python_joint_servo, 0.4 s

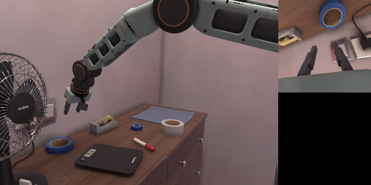R joints -12 68 -20 57 10 22 17, 880 4 156, 57 -15 -81, 26 97 0, 42. Torso joints 249. Camera 226 562 406, 50 -84 -20, -86 -52 2
arm.servo_j([-0.209, 1.188, -0.341, 1.002, 0.176, 0.390, 0.296])
arm.gripper.move(0.042)
torso.move(0.249)

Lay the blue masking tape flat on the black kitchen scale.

arm.servo_j([-0.210, 1.202, -0.345, 0.999, 0.184, 0.381, 0.293])
torso.move(0.209)
